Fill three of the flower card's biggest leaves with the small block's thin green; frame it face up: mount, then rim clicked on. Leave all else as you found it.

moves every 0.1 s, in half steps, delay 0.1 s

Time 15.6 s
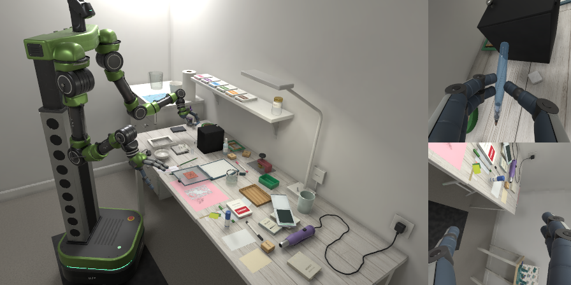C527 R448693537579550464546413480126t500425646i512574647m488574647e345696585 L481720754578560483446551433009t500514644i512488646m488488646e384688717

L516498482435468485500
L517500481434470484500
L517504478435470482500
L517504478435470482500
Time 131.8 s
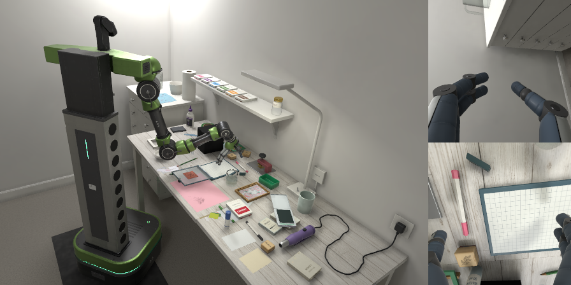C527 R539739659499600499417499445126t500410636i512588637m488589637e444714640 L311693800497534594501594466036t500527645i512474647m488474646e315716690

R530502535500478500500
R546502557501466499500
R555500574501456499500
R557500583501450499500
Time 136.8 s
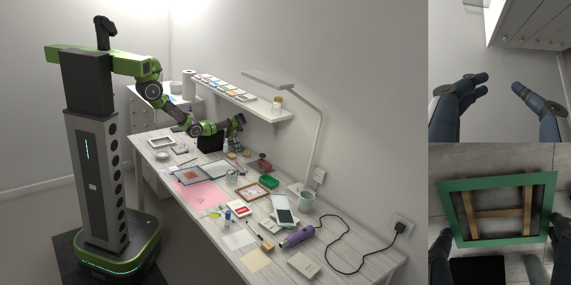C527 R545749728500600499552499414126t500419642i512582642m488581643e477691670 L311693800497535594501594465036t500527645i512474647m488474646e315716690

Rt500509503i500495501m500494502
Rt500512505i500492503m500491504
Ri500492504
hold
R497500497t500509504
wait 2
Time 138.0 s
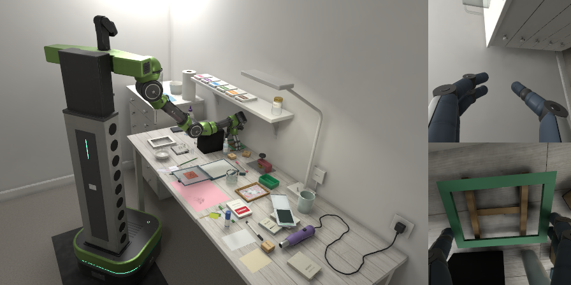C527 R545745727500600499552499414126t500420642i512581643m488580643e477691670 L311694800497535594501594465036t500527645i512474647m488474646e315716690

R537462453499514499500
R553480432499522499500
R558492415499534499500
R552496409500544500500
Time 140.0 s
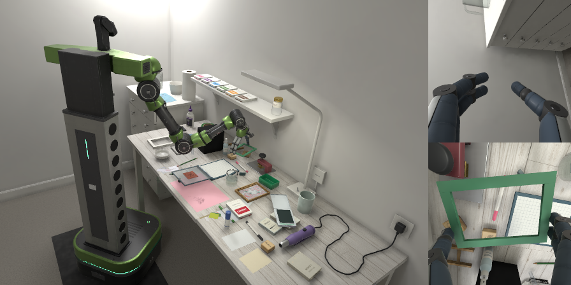C527 R554721668500600500435500424126t500420642i512581643m488580643e466705644 L311694800497535594501594465036t500527645i512474647m488474646e315716690

R516496369499512501500
R516500369499512501500
R517500367500512500500
R517502367500512500500
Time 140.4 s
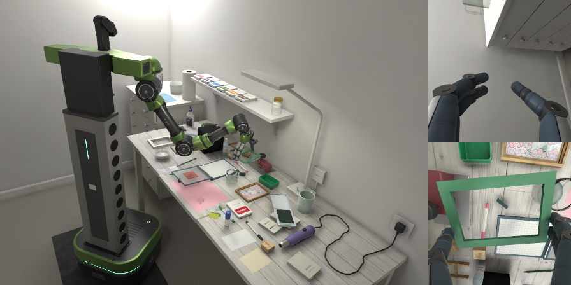C527 R558719642499600500428499430126t500420642i512581643m488580643e469704635 L311694800497535594501594465036t500527645i512474647m488474646e315716690

R517500367500512500500
R517506370499512499500
R516518375499512499500
R515540382499512499500
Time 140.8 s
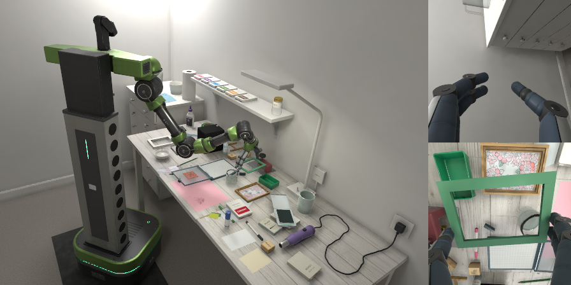C527 R562719622499600500424499435126t500420642i512581643m488580643e472701626 L311693800497535594501594465036t500527645i512474647m488474646e315716690

R512568403500514500500
R509586430500514500500
R504584460
R499564480499506499500
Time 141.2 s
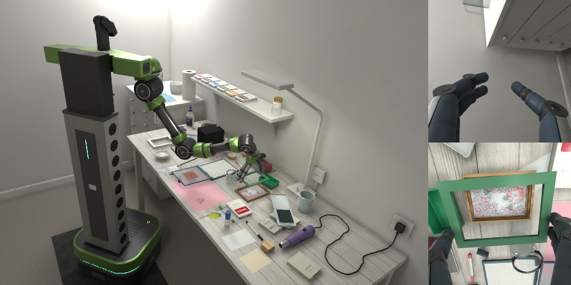C527 R565731603499600500419499442126t500420642i512581643m488580643e472700620 L311693800497534594501594466036t500527645i512474647m488474646e315716690

R497536492
hold
hold
R497500500
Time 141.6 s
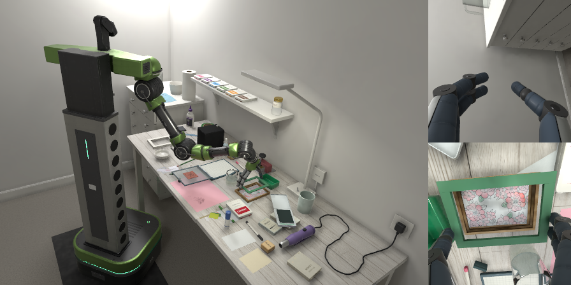C527 R565738602499600500418499443126t500420642i512581643m488580643e470701619 L311693800497535594501594465036t500527645i512474647m488474646e315716690

hold
hold
hold
R499500501
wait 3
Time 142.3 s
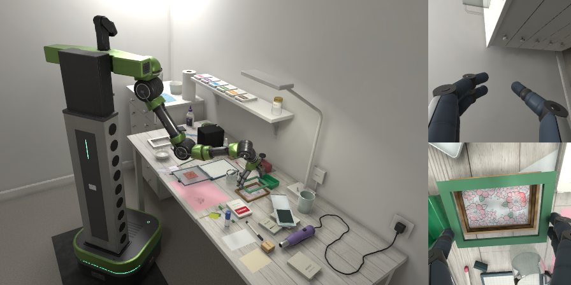C527 R565738602499600500418499443126t500420642i512581643m488580643e470701620 L311693800497535594501594465036t500527645i512474647m488474646e315716690

R496506499504502504500
R496514499510502509500
R496524499515502516500
R496530499517500518500
R496534499512500514500
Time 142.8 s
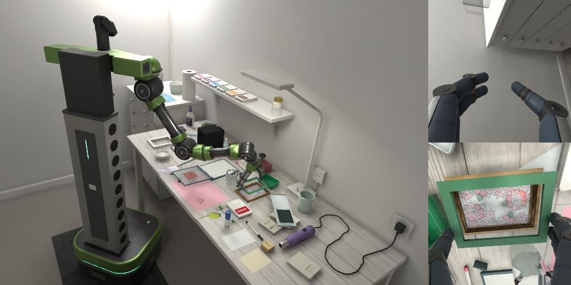C527 R565740602494600504417498444126t500420642i512581643m488580643e472699618 L311694800497535594501594465036t500527645i512474647m488474646e315716690

R496532499507500507500
R501522501
R504510504
R504504504500500497500
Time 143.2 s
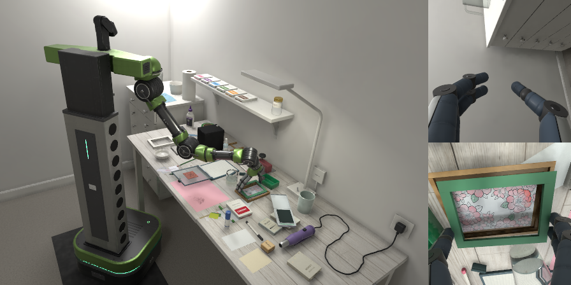C527 R565745602488599510417496444126t500420642i512581643m488580643e475697617 L311693800497535594501594465036t500527645i512474647m488474646e315716690

R500502500501500496500
R497504497504500493500
R496504496505500494500
R497504495504500496500
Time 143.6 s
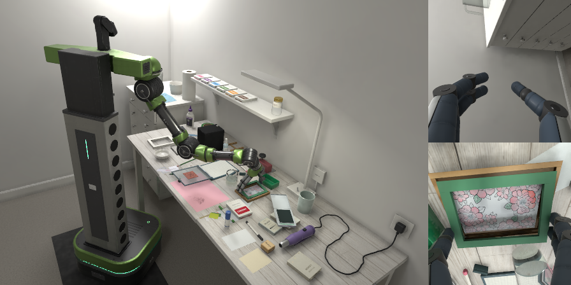C527 R566746603489599511417497444126t500420642i512581643m488580643e475697617 L311694800497535594501594465036t500527645i512474647m488474646e315716690

R500502494
R501502496
R501500496
hold
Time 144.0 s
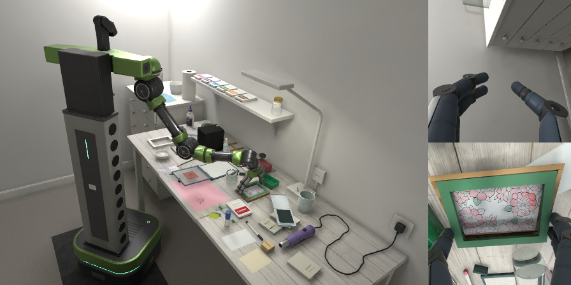C527 R566747602492599513417500444126t500420642i512581643m488580643e474697616 L311693800497535594501594465036t500527645i512474647m488474646e315716690

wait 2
Rt500507503i500495502m500494503
Rt500502501i500498501m500498501
Rt500499500i500501500m500501500
Rt500498499i500502499m500502499
Rt500497498i500503498m500503498
Rt500496497i500504497m500504497
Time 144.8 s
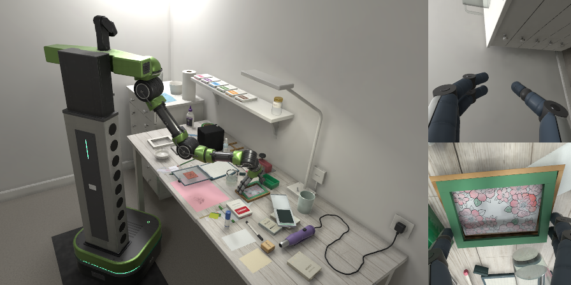C527 R566747602492599513417500444126t500418642i512582642m488582642e474697616 L311693800497535594501594465036t500527645i512474647m488474646e315716690

Rt500494496i500506496m500505496
Rt500494496i500505496m500505496
hold
hold
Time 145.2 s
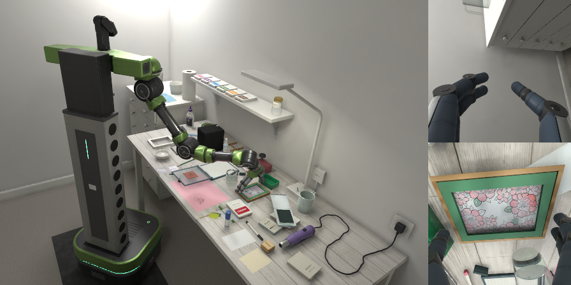C527 R566747602492599513417500444126t500413638i512587639m488586639e474697616 L311693800497535594501594465036t500527645i512474647m488474646e315716690

hold
Rm500501500
R499498499t500499500
R497482500
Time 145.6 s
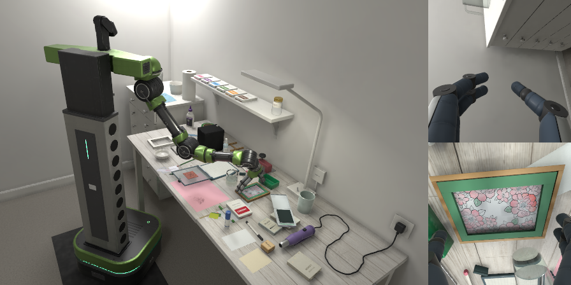C527 R566747602492599513417500444126t500411636i512589637m488588637e474697616 L311693800497535594501594465036t500527645i512474647m488474646e315716690

R496464499497500497500
R494448500488500492500
R492444503481500488500
R492452506479500487500
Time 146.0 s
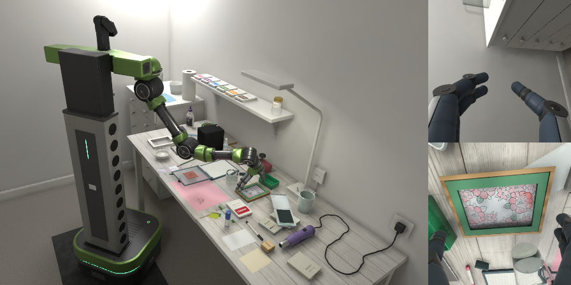C527 R566742602493599510417500444126t500410636i512589637m488589637e474698616 L311693800497535594501594465036t500527645i512474647m488474646e315716690

R493464505484500488500
R494480500490500493500
hold
hold
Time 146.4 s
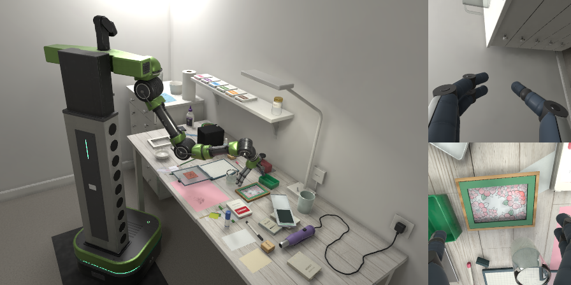C527 R565735602500600500417500444126t500410636i512589637m488589637e470701620 L311694800497535594501594465036t500527645i512474647m488474646e315716690

hold
R482492514500496500500t500507505i500497503m500495504
R465480530500490500500i500491507m500494504
R440470551500482500500t500508505i500495504m500493505
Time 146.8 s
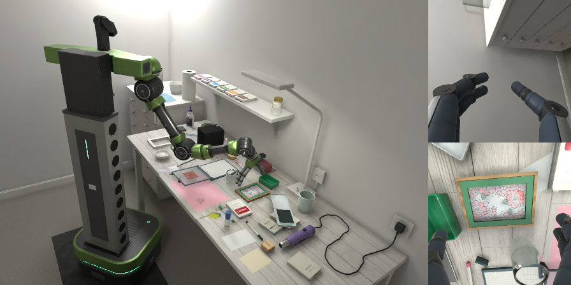C527 R564733604501600499418500443126t500413638i512588638m488587639e470701620 L311693800497535594501594465036t500527645i512474647m488474646e315716690

R424462566500476500500t500505503i500493504m500493504
R411464578500472500500t500511505i500493503m500492504
R405470584501470501500t500502501i500497502m500497502
R403480587501470501500
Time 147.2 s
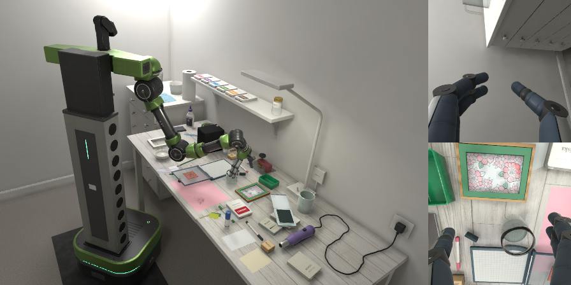C527 R551727615502600498427500431126t500422644i512579643m488579644e462707625 L311694800497535594501594465036t500527645i512474647m488474646e315716690

R401488589501470501500
R401494589501472501500t500498499
R400498590501470501500
R400500590501470501500
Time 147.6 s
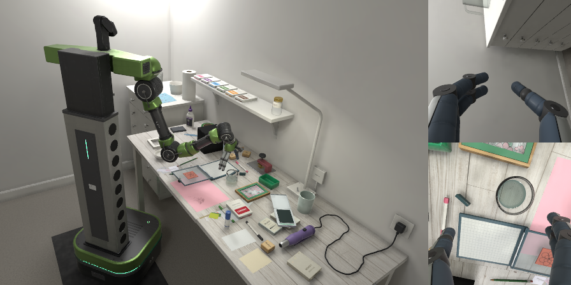C527 R534725631502600499440500420126t500420643i512580644m488580644e450712631 L311694800497535594501594465036t500527645i512474647m488474646e315716690

R400502590500470503500
R400502590500472503500
R400502590501472501500
R400502588501470501500
